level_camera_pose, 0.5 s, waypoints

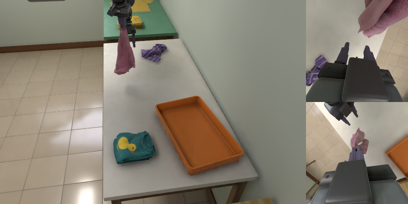R -162 522 1312, 5 97 26, 96 2 -27, 3. L -146 707 1439, 12 91 -40, -96 1 -27, 47. Base. Camera 933, 0 63 78, 100 0 0
R459630578505597526596502473003 L463677610512591460404501473047 B500500500

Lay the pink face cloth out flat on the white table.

R459630578505597526596502473002 L462677609514590460405500468047
